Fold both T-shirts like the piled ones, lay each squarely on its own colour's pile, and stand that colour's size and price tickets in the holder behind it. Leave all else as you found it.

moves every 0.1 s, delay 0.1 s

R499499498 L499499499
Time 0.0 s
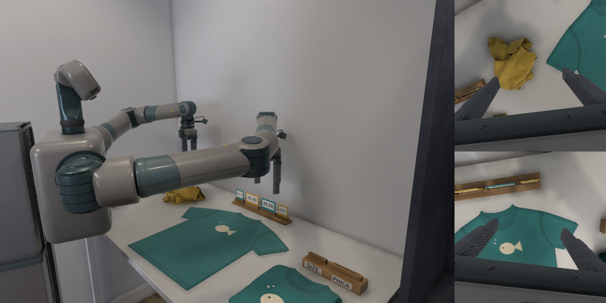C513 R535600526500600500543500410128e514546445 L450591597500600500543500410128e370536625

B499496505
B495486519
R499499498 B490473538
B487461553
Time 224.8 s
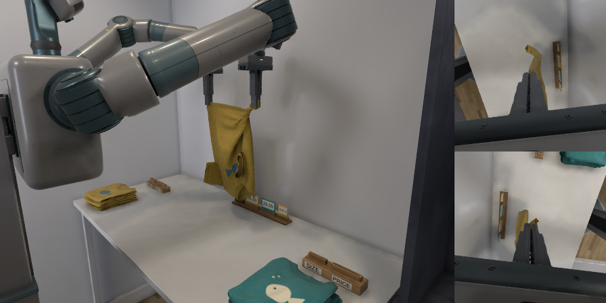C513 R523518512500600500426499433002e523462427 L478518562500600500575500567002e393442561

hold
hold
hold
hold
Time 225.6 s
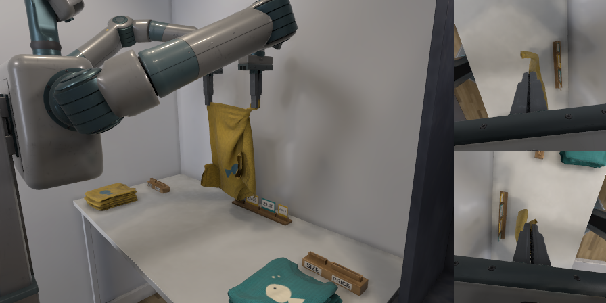C513 R523518512500600500426499433002e523462427 L478518562500600500575500567002e393442561

hold
hold
hold
hold
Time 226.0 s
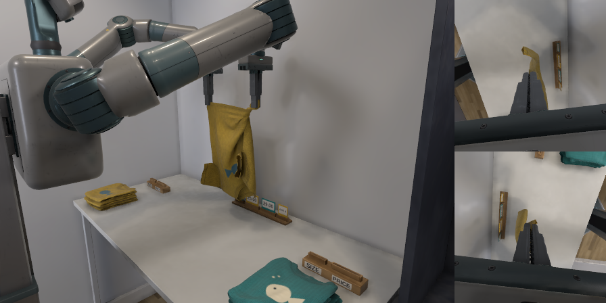C513 R523518512500600500426499433002e523462427 L478518562500600500575500567002e393442561

hold
hold
hold
hold
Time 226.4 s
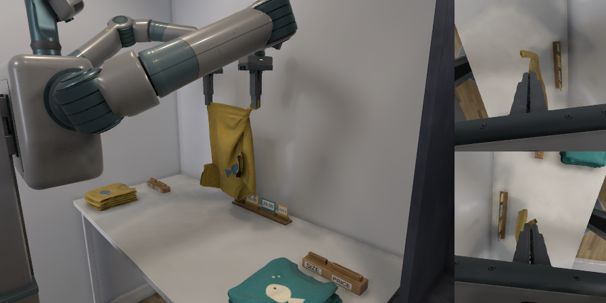C513 R523518512500600500426499433002e523462427 L478518562500600500575500567002e393442561

hold
hold
hold
hold
hold
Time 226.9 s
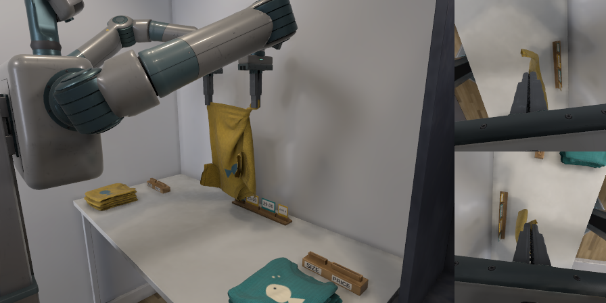C513 R523518512500600500426499433002e523462427 L478518562500600500575500567002e393442561

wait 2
R498499499500505499500
R498499499500511499500
R498499499500516499500
R499499499500518500500
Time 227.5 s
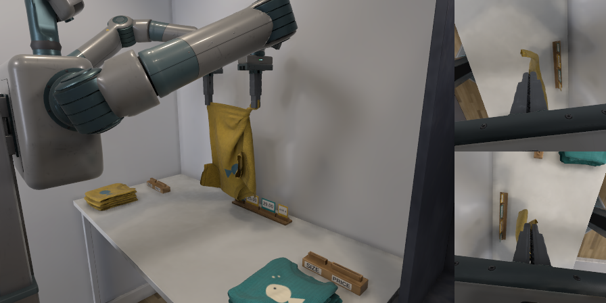C513 R523518512500600500420500440002e523461427 L478518562500600500575500567002e393442561

R499498500500518500500
R499498500500519500500 L499499499
R499498500500519500500
R498499499500520500500
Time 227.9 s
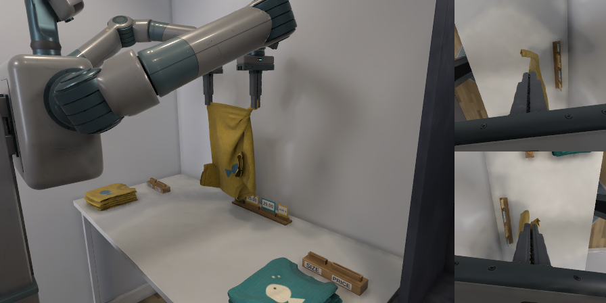C513 R523518512500600500411500455002e522460427 L478518562500600500575500567002e393442561

R498499499500520499500
R498499499500520499500e496495503
R499499499500521499500
R499499499500521500500
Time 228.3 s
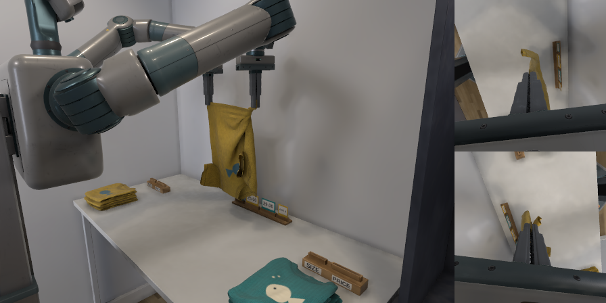C513 R523518512500600500403500475002e522459427 L478518562500600500575500567002e393442561

R499499499500522500500
R499499499500522500500
R498499500500522500500
R498499500500522499500
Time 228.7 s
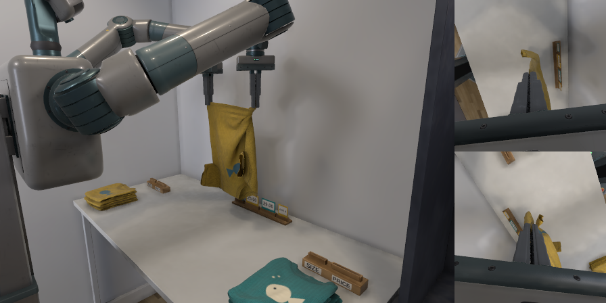C513 R523518512500600500400500499002e521458427 L478518562500600500575500567002e393442560

R498499500500522499500
R499499499500523499500
R499499499500523500500
R499499499500523500500
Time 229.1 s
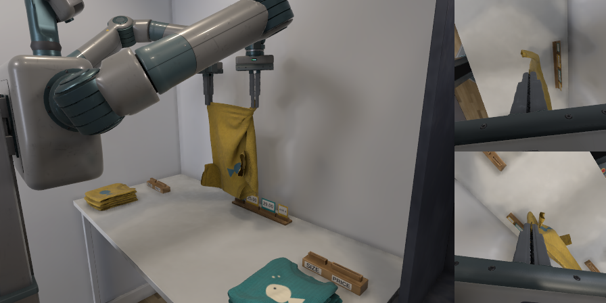C513 R523518513500600500403500523002e520456427 L478518562500600500575500567002e393442560

R499499499500523500500
R499499499500524499500e496494504
R499499499500524499500
R499498499500524499500
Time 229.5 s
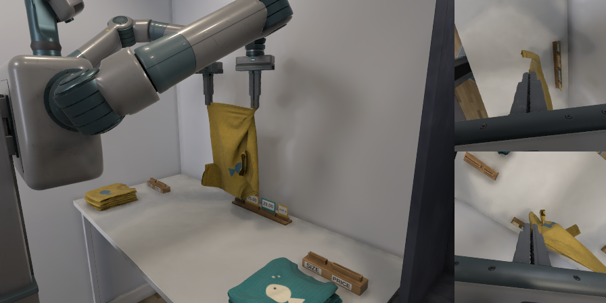C513 R523518513500600500412500547002e519454427 L478518562500600500575500567002e393442560

R499499498500524500500
R499499498500524500500
R500499498500524500500
R500499498500524499500
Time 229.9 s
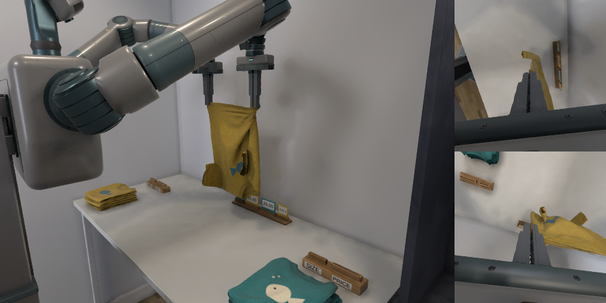C513 R523518513500600500427500568002e519453427 L478518562500600500575500567002e393442561

R500499498499525499500
R500499498499525499500
R500499498500525500500
R500499498500524500500
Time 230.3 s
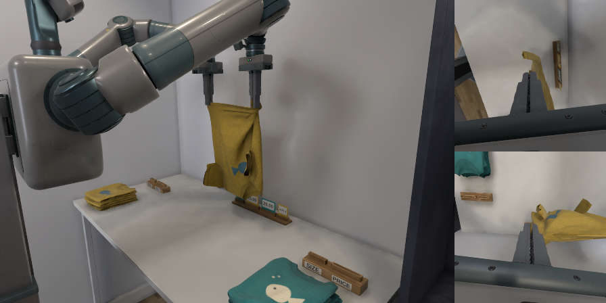C513 R523518513500600499447501585002e518451427 L478518562500600500575500567002e393442561

R500499497500524500500e496495503
R501499497500524499500
R501498497500525499500
R500499498500525499500
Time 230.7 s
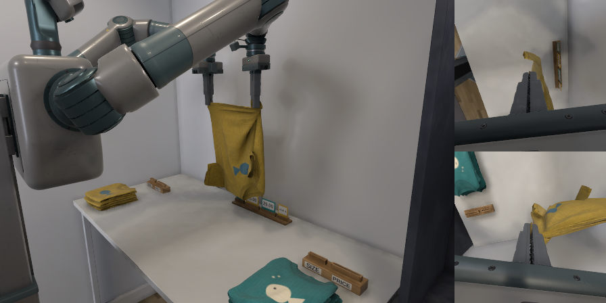C513 R523518512499600500470500596003e517449427 L479518562500600500575500567002e393442561

R500499498499524500500
R500499498499524500500
R500499498499524500500
R500499498500524499500
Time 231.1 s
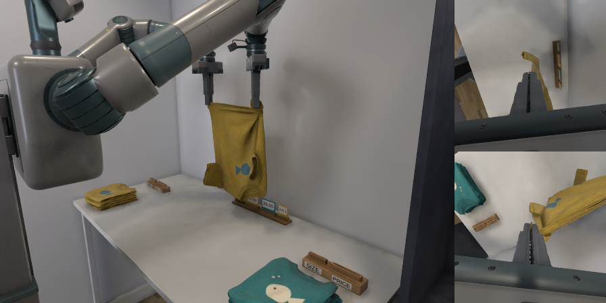C513 R523518512499600500496500600003e515448427 L478518562500600500575500567002e393442561

R501499497500524499500
R501499496500523499500
R501499496499523499500
R501499496499523499500
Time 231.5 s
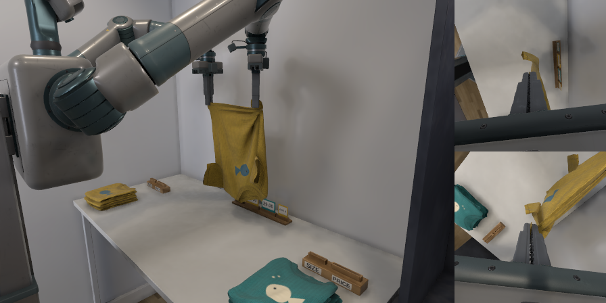C513 R523518512499600500522500598002e515446426 L478518562500600500575500567002e393442561

R501499497499523499500
R501499497499522499500
R501499497500522499500e495495504
R501499496500522500500
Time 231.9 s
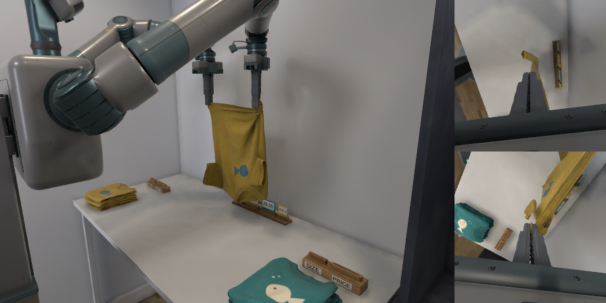C513 R524518512499600500545500590002e513444427 L479518562500600500575500567002e393442561

R501499496500522500500
R501499496499521500500
R501499496499521499500
R501499497499520499500
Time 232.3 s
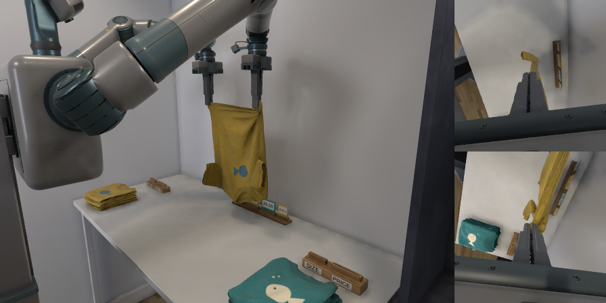C513 R524518511499600500564501577002e512442426 L479518562500600500575500567002e393442561

R502499496499520499500
R501499496499519499500
R501499496499519499500
R501500496499519499500
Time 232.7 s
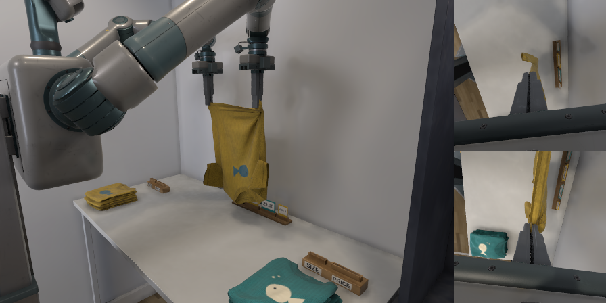C513 R524518511499600500581501559002e511441426 L479518562501600499575500567002e393442561

R501499497500519499500
R501499497500517499500
R501499497499513499500
hold
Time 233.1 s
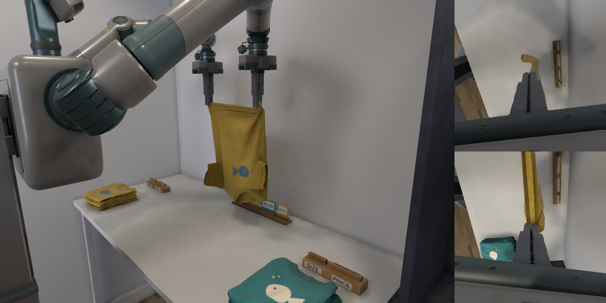C513 R525518511499600501590500545002e510439426 L479518562501600499575500567002e393442561

hold
hold
hold
hold
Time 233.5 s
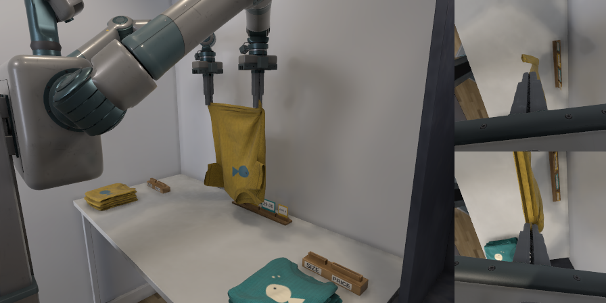C513 R525518511499600500591501540002e509439426 L479518562501600499575500567002e393442561

hold
hold
hold
hold
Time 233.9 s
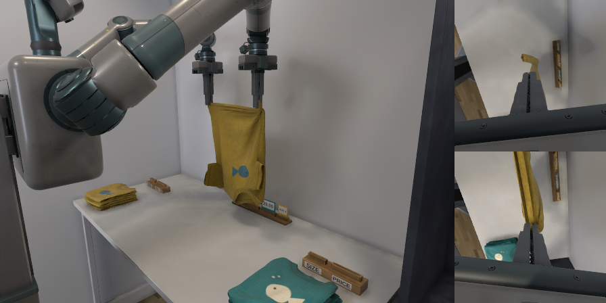C513 R525518511499600500592501540002e509439426 L479518562501600499575500567002e393442561

hold
hold
hold
hold
hold
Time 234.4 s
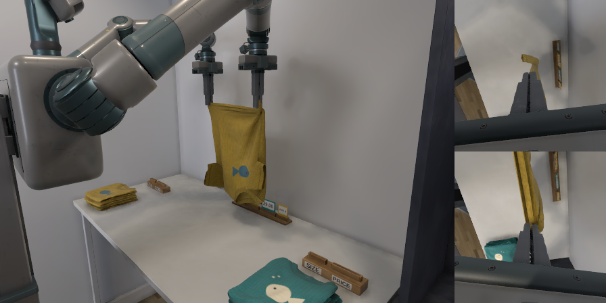C513 R525518511499600500592501540002e509439426 L479518562501600499575500567002e393442561

hold
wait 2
R501500499 L498500502
R502501502 L499501505
R503503507 L502502509
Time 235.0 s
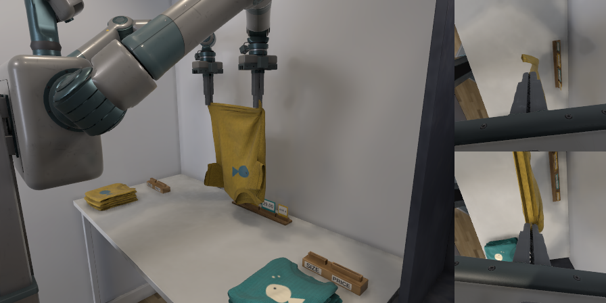C513 R525518511499600500592501540002e509439427 L479518563501600499575500567002e393443561

R505505512 L504504514501499501500
R506507518 L507506518
R508508523 L508508522
R509511526 L510511525
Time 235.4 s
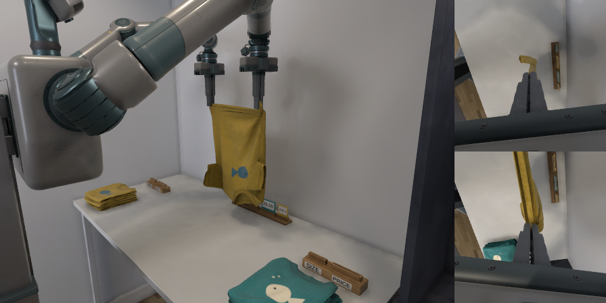C513 R527520517499600500592501540002e509442433 L481520568500600499574500567002e395445561

R510514528 L510513528502500500500
R511517528 L510517528
R512520527500499498500 L510519528
R512521525 L510521526
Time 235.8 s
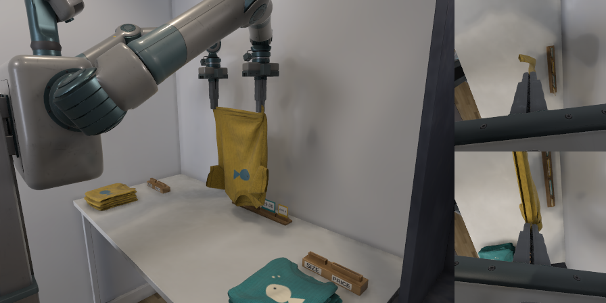C513 R529525525499600500592501540002e508448443 L484525576500600500574500567002e399451563

R511520523e502532530 L510520525
R509518519 L508518522
R508515515 L507514518
R506511511 L505511513
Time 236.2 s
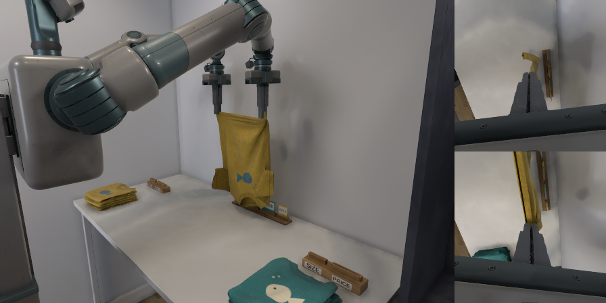C513 R533531533500600500591500540002e508456450 L488531584500600500574500567002e403457564

R504507507 L502507509
R502504503 L500504505
hold
hold
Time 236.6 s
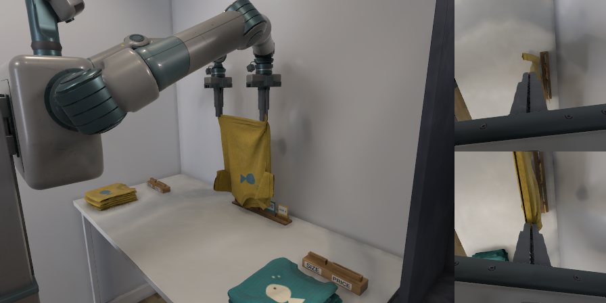C513 R533533535500600500591500541002e508459453 L488533585500600501574500567002e405459564

hold
hold
hold
hold
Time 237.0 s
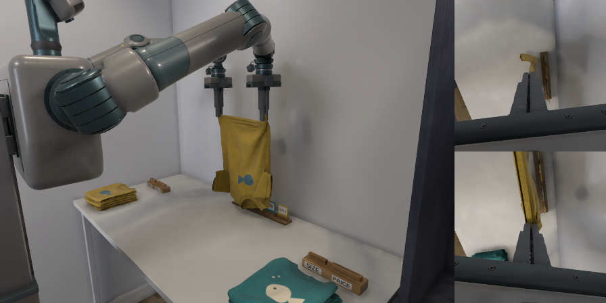C513 R533533535500600500591500541002e508459453 L488533585500600501574500567002e405459564

R497506495 L496504497
R495511493 L494510495500500501500
R493517490 L491515493
R492518490 L490518492e496513510
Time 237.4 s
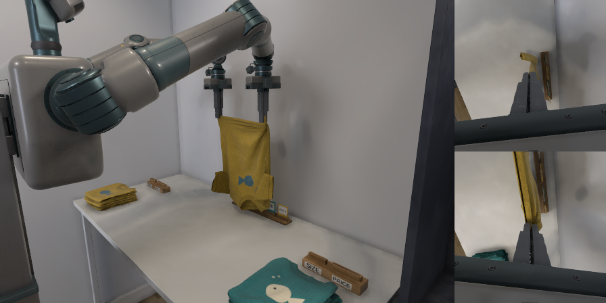C513 R532536534501600500591499541002e509459452 L487536584499600500574500567002e404459565

R489519488499499500500 L489518490500500500500
R487518487 L487517489
R486517485499498500500 L485516488
R485516484500498500500 L483515486
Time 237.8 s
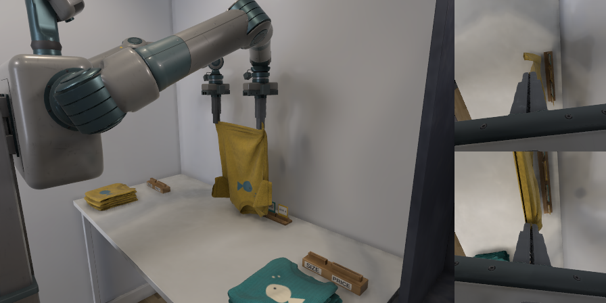C513 R529542531500600500591500541002e511458448 L484541581500600500574500567002e400461569

R484516483500497500500 L483515485
R484516483 L482516485
R483516483500497500500 L482517485
R483517483499497500500 L481517484
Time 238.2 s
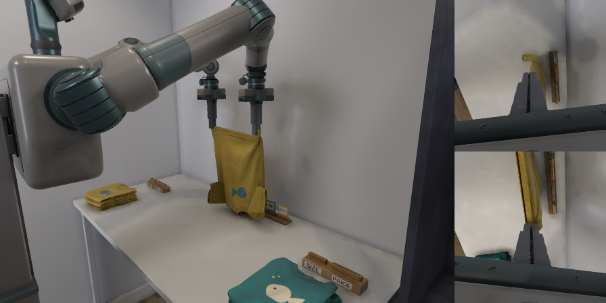C513 R524547527500600500590500543002e513457444 L479547576500600500574500567002e396461571

R483518482499496500500 L481518484
R483519481499496500500 L481518483
R482519480500495500500 L481518483e493502504
R483519480500493500500 L482519482e494502503
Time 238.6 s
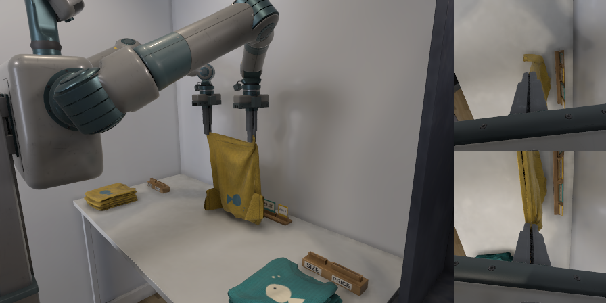C513 R519553521500600500588500547002e515456440 L474552571500600500574500567002e392461573

R483519480500492500500 L482519482
R483520480499492500500 L482520481e494510507
R482521480499491500500 L481520481e493516511
R482521480499491500500 L481521481e493516511
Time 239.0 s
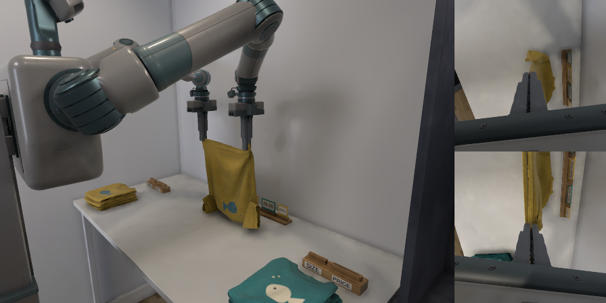C513 R513560515500600500584500554002e516457437 L469560565500600500574500567002e389463575

R482521479500491500500 L481521481e495513508
R482521479500491500500 L481521481e497509505
R482522478500491500500 L481521480e498507504
R481522478499491500500 L480521480e500507503
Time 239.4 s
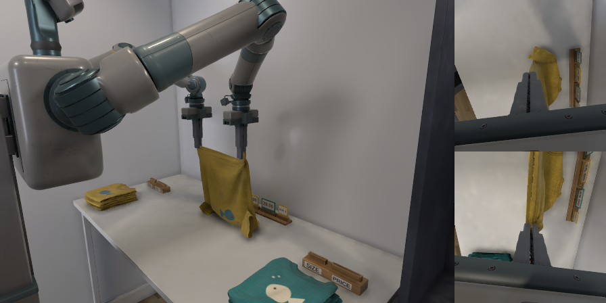C513 R509566510500600500579500561002e518457435 L464566560500600500574500567002e387465577

R481522478499491499500 L480522479e500507503
R481523478499490499500 L480523480
R481523478500490499500 L480523479e499514506
R481523478500490499500 L480523479e498521509
